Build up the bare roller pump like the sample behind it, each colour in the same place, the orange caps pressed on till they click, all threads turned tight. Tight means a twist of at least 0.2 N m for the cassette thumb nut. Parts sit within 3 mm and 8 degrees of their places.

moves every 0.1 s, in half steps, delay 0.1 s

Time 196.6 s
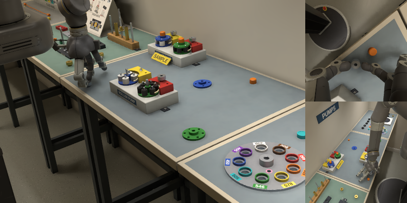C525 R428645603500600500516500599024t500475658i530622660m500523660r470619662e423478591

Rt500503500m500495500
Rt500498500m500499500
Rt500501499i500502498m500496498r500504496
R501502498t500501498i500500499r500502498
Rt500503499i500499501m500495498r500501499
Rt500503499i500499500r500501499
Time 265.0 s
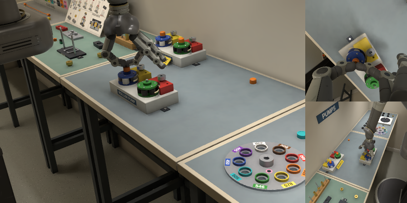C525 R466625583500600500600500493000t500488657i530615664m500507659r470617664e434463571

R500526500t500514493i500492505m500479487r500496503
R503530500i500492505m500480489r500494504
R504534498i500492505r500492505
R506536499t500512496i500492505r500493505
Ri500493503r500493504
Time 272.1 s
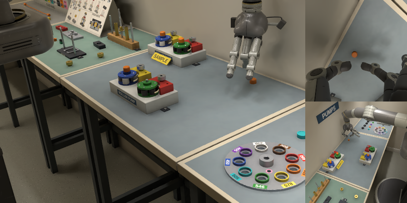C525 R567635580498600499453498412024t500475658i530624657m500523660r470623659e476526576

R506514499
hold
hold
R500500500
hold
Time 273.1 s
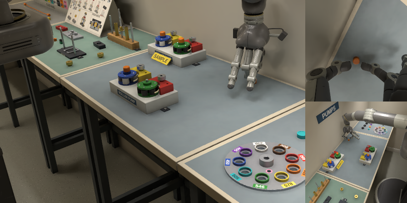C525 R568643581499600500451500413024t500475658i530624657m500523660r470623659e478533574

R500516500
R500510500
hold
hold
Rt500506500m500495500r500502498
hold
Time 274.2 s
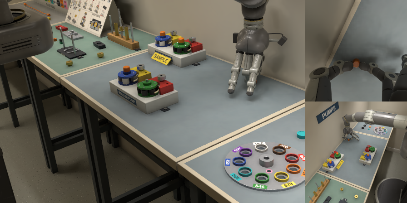C525 R568646581500600500451500413014t500480658i530624657m500518661r470622660e478536573

Rt500504497i500493506m500493496r500495504
Ri500492506m500494497r500492506
Rt500505498i500492506m500493497r500491507
Ri500492506r500492506
Ri500492505r500492505
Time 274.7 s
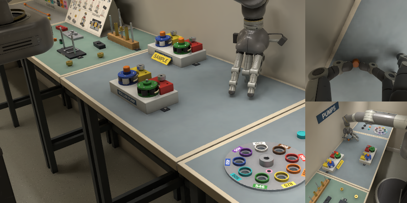C525 R568646581500600500451500413014t500480658i530615664m500517660r470613667e478536573

Ri500492505r500496502
R498498499i500492505r500497502
R498488499i500492505r500494503
R493470499i500492505
R475442493i500491504r500496502e469440532
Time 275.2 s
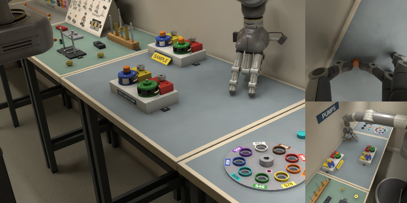C525 R568644580500600500451500413014t500480658i530603672m500517660r470604672e478535573

R452420487r500496502
R430416482i500495502r500496502
R416424477
R404436472
R391450469t500505497r500497501
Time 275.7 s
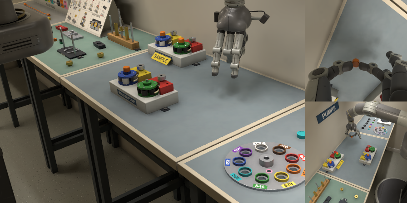C525 R551624576501600501451501413014t500480658i530594676m500517660r470598675e466511583

R381464466
R375482464
R371496463
R371500463e432442505
R371500463e434446499
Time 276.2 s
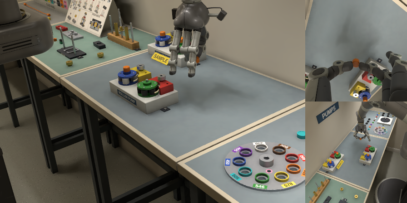C525 R517618566501600501451501413014t500480658i530594676m500517660r470595676e446487587

R371500463e438446491
R379500465
R400502471
R427506480
R460514489
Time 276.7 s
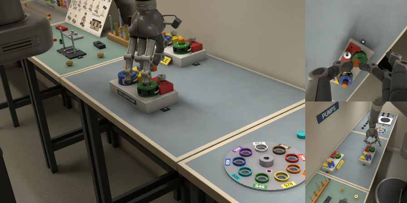C525 R486618557501600501451501413014t500480658i530594676m500517660r470595676e431473583

R485516496
R498512499
R500506500
hold
hold
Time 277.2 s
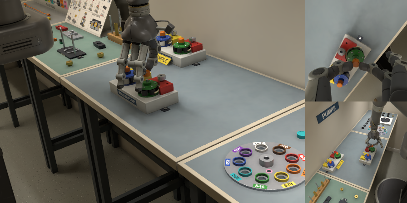C525 R483621556500600500451500413014t500480658i530594676m500517660r470595676e430472583

R500508500
R500514500
R502514501
R502512501
R500512500
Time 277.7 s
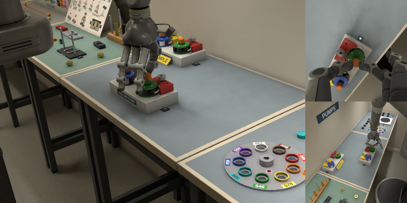C525 R483624556500600500451500413014t500480658i530594676m500517660r470595676e432474584

R498510499
R500508500
R500506500
R500504500
hold
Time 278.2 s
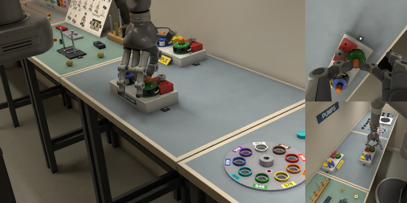C525 R483626557500600500451500413014t500480658i530594676m500517660r470595676e434476585

hold
Rt500503499m500496499
Rt500500501m500499500
Rt500498500m500502500
hold
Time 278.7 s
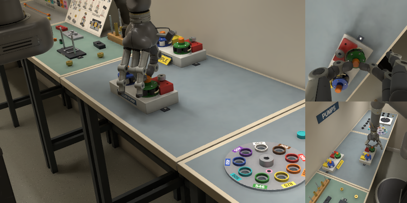C525 R483626556500600500451500413014t500480658i530594676m500517660r470595676e434476585

hold
Ri500511494r500511494
Rt500501500i500520489r500517491
R500498500t500501500i500520489r500517490
R500492500i500515490r500516489
R498488499i500513490m500499500r500515488
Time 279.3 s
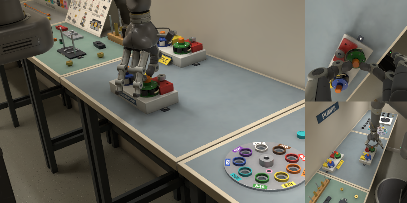C525 R483626556500600500451500413017t500479658i530611667m500519660r470610668e434476585

R498488499t500504498i500507494m500493497r500508494
R500492500t500503500i500507494m500497500r500506495
Rt500504499i500502499m500495498r500501499
Rt500508496i500495504m500488494r500495504
Rt500503501i500501499m500496501r500502499
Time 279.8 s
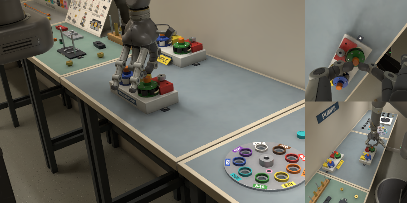C525 R483624556500600500451500413010t500482657i530624658m500515659r470623658e432474584

Rt500503501m500498502
Rt500502502m500500504
Rt500503501m500497502
Rt500504500
R501506498t500502500m500499500
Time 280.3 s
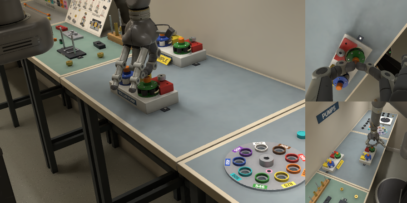C525 R483624556500600500451500413000t500487658i530624657m500508661r470624657e432474584

R501510498t500502499i500496503m500496498r500497503
R500512500i500494505r500494505
R500512500t500504498i500494505m500493496
R498516499t500509495i500495504m500485491r500495504
R500522500t500514492i500492506m500478486r500492506
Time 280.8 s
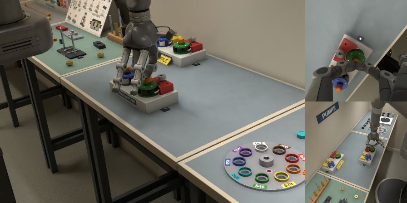C525 R483625556500600500451500413000t500488657i530619662m500507659r470619662e434475585

R498526499i500492506r500492506
R497528498i500492505r500492506
R497532498i500492505r500492505
R498538496i500492505m500480490r500492505
Rt500512496i500492505r500493504
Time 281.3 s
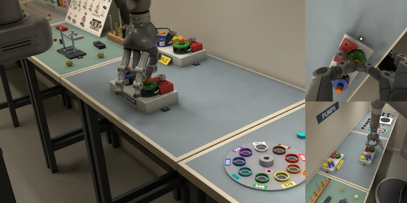C525 R483626557501600501450501413000t500489653i530608669m500506655r470608670e435476585

Ri500492505r500493504
Ri500491504
Rr500496502
Ri500496502r500497501
Rr500497501
Ri500499501r500497501
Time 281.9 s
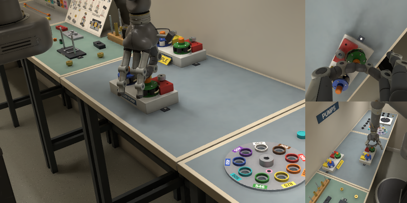C525 R483627557501600501451501413000t500489652i530596676m500506654r470598675e435476585

R498526496r500497501
R498516496t500509499m500487495r500497501
R498506496t500506500i500499500m500492498
R498498496t500504501m500494499
R497492498t500501501i500508496m500499500r500507497
R498488499t500495502i500520489m500506502r500517491
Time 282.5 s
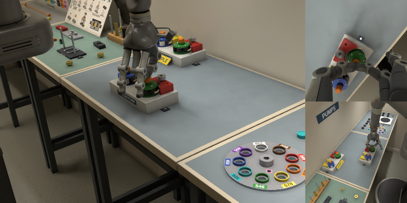C525 R483626556500600500451500413000t500488655i530594677m500506657r470594676e434476584

R500488500t500491502i500520489m500512502r500525485
Rt500491502i500520487r500520486
R500498500i500515489r500515488
hold
hold
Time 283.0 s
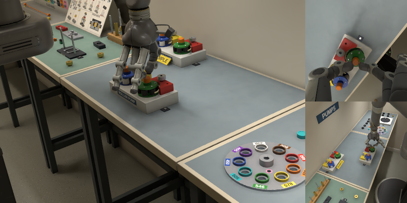C525 R483624556500600500451500413014t500480658i530620661m500518660r470620661e432474584

Ri500503497
hold
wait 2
R500506500
R501510498i500504496
R501510498
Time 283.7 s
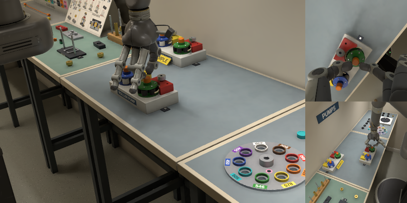C525 R483625556500600500451500413017t500479658i530622659m500519660r470624657e433475584

R500510500
hold
R500502500
hold
Rt500505500i500502498m500495500
hold
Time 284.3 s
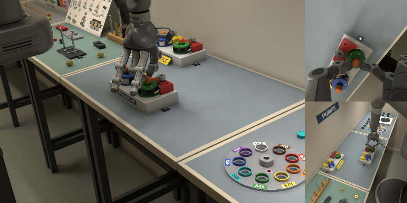C525 R483626556500600500451500413017t500479658i530622659m500519660r470624657e434476584

Rt500501500
Rt500501499m500498499r500500501
Ri500501499r500497503
Ri500500499r500495504
Ri500499500r500493505
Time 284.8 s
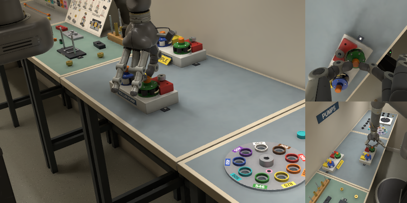C525 R483626556500600500451500413014t500479658i530620661m500517660r470623658e434476584

Rr500495504
hold
R500500500i500504497r500498502
R500496500
R500492500
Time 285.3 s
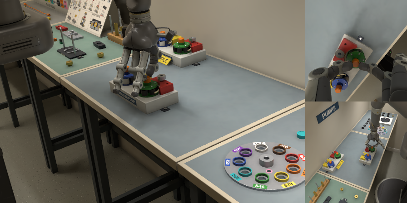C525 R483626556500600500451500413014t500479658i530616665m500517660r470617663e434476584

R500490500
Rt500502499m500499499r500499501
R500498500
Rt500505500i500506495m500496500r500509493
Rm500496501
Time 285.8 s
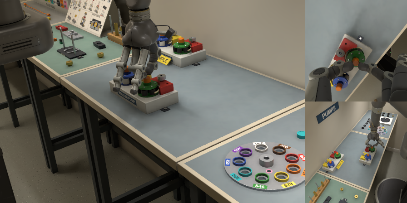C525 R483624556500600500451500413010t500481657i530619662m500515659r470616664e433474584

hold
R501498498t500494500m500507500
R500490497t500485500m500517500
R499474494t500481500m500520500
R501446486t500485500
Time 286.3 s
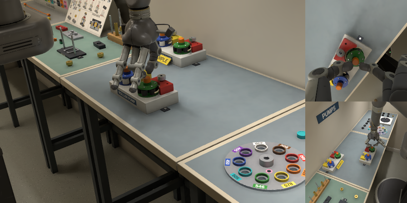C525 R483623556500600500451500413022t500477658i530623659m500522660r470624658e432474584

R503422477
R505414465m500503500
R505422458
R506450454
R507478457
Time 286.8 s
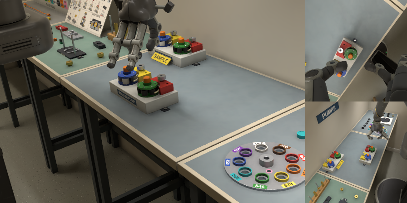C525 R484603548500600501451501413044t500465657i530623658m500533660r470624658e423461574

R506494464
R504498473
R501500483
R501500493
hold
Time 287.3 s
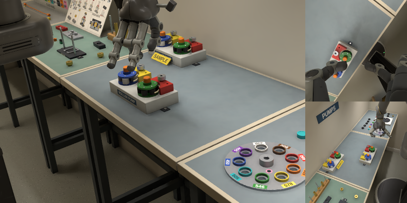C525 R485601540500600500451500413045t500465658i530623658m500533660r470624658e425459569

hold
R500500500500498500500t500499500m500499500
R500500503500492500500t500507500m500495500
R504500508500480500500t500509500
R509500520500452500500t500507500m500495500
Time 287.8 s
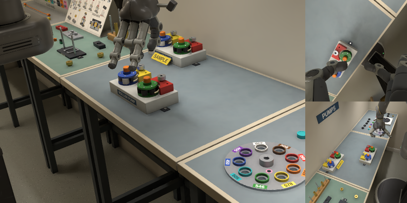C525 R485601540500600500455500411040t500467658i530623658m500530660r470624658e425459569

R514500534500424500500t500504500m500495500
R519500543500406500500t500499500i500501499m500497499
R518500548500396500500t500504498i500498501m500490496r500498502
R520500549501394498500t500499499i500501499m500498499r500501499
R518506548500394500500t500505498i500499500m500491497r500498502
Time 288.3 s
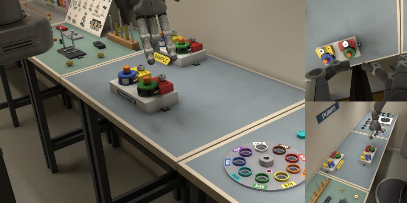C525 R489601551500600499534500406025t500473657i530620661m500522658r470623658e427456563

R519528546500394500500t500500501i500505496m500504502r500502498e535512498
R519552546502398501500e552524506
R517572537502420501500i500503497
R511580524503444500500i500505496
R504560511501470498500
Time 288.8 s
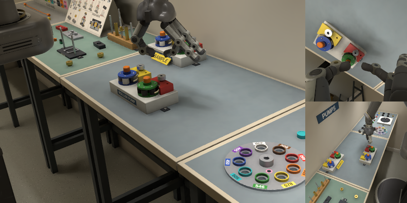C525 R494614563499600499595500468027t500474658i530620661m500524659r470623659e439461563

R500534503501490498500
R497514500
hold
hold
hold
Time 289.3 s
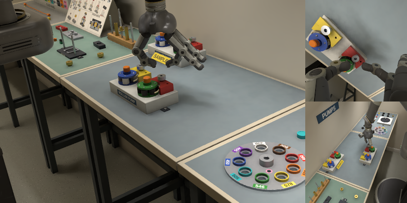C525 R494621564500600500597500477028t500473658i530623658m500525660r470623659e446465564

R500512500500510500500
R500526500500516500500
R500532500500514500500
R498530499500510500500
R498524499
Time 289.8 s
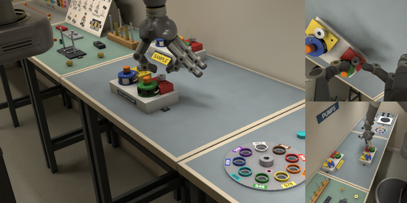C525 R494626564500600500595500468028t500473658i530623658m500525660r470623659e448469566

R498516499
hold
R500502500
R500500500
Rt500506500m500496500r500502498
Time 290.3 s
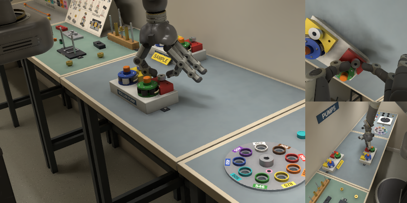C525 R494629564500600500594500467028t500473658i530623658m500525660r470623659e451471566

hold
Rm500496500
Rt500499500m500496500
Rt500498500m500496501
Rm500496501
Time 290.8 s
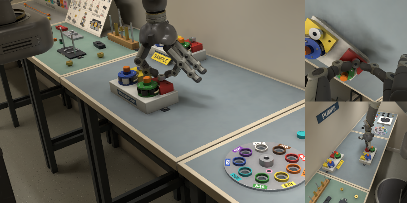C525 R494629564500600500594500467019t500477658i530623658m500520660r470622659e451471566

Rm500495500
Rt500503499i500501499m500496498r500502498
Ri500499501r500500499
Rt500505498i500498501m500495497r500499500
Ri500498501
Ri500499501r500502498
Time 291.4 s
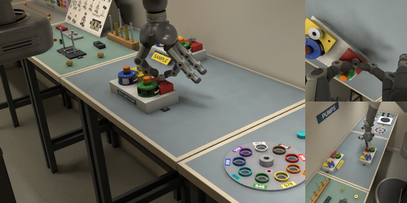C525 R494629564500600500594500467017t500477658i530621660m500518660r470617663e451471566

Ri500496503
R500500500500512500500
R500500500500532500500i500497502
R500500500500546500500i500499501m500494497r500504497
R498502499500550500500i500498501m500493497
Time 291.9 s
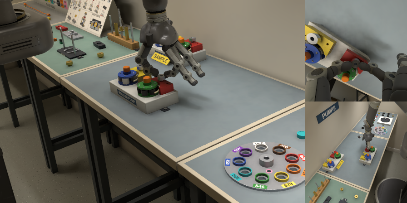C525 R494629564500600500588500452018t500477658i530617663m500518660r470616665e450471567

R498502499500538500500
R500502500500518500500t500506497i500497502m500491496r500501499
Ri500498502m500490496r500499501
Rt500507497i500497502r500498501
Ri500497502m500489495r500498501
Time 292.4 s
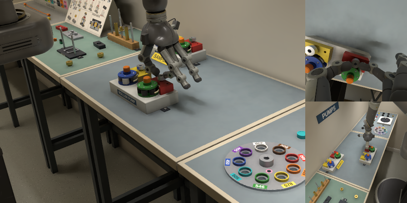C525 R494629563500600500575500434018t500477658i530614665m500518660r470618663e449472570

R500502500500510500500i500497502m500488495r500498502
R500502500500532500500t500508496i500498502m500487494r500494504
R500502500500534500500
R500502500500518500500t500509496i500497502m500487494r500496503
Rt500510495m500486493r500495503
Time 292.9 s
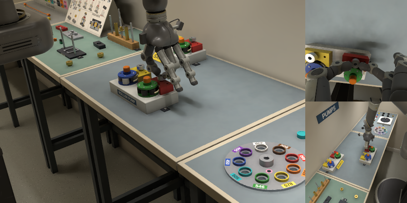C525 R494629563500600500562500421017t500477658i530610668m500518660r470611667e448473572

hold
Ri500497501m500484492
R498502499500512500500t500511494i500497502r500496502
R498502499500532500500
R498502499500534500500t500512494i500497502m500482491r500496502
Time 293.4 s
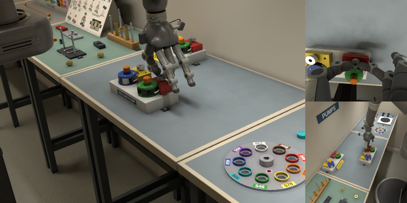C525 R494629563500600500556500417017t500477658i530606671m500517660r470606671e447473573

R500502500500518500500
Rt500513493i500497501m500481490r500497502
R500502500i500497501m500480489r500497502
Rt500514492i500497502r500497502
R500502500500514500500i500497502m500479488r500497502
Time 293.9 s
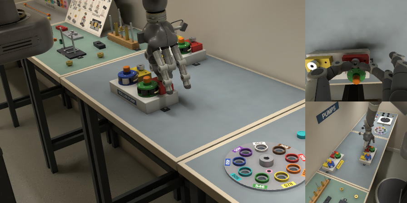C525 R494629563500600500546500411017t500477658i530601673m500517660r470601673e446474575

R498502499500534500500
R500502500498536499500t500515491i500497501m500478487r500497501
R500502500
R500502500500506500500t500516491i500497501m500477486r500497501
hold
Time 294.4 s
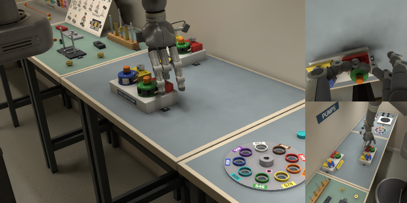C525 R494629563500600500528500404017t500477658i530597675m500518660r470597675e444475577

hold
Rt500508496m500487494
Rt500500499i500501500m500499500r500501500
Rt500498500m500501500
Rt500497500m500503500
Rt500496500m500505500
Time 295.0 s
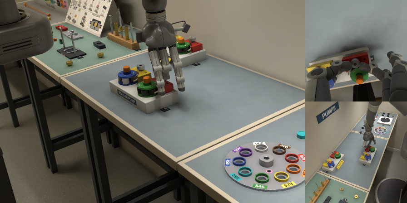C525 R494629563500600500527500404018t500476658i530597675m500518660r470597675e445475577

hold
Rt500498500i500508496m500504500r500507496
Rt500501500i500516490r500516491
Rt500501500i500516490r500520487
Ri500516489r500516489
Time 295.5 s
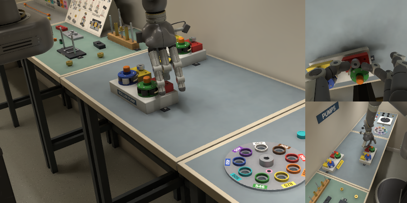C525 R494629563500600500527500404027t500473658i530607670m500523660r470608670e445475577

Ri500512491r500512490
Ri500510492r500508493
hold
R500494500r500503498
R500484497
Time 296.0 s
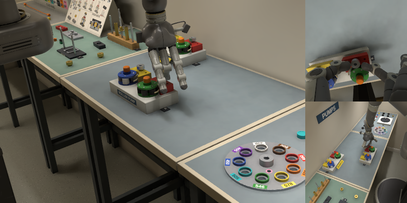C525 R494629563500600500527500404027t500474658i530623658m500524660r470623658e445475577

R496462489t500492500i500501499m500508500
R490434474t500491500m500509500
R482414452e449440464
R472406426
R468416418
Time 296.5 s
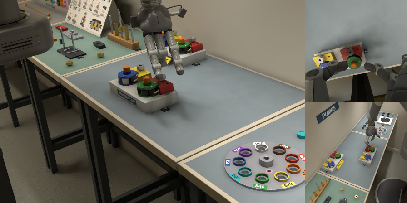C525 R491613556501600500527500404042t500466658i530624657m500532660r470624657e436465572

R470438422
R478464441
R488488467
R495498483
hold
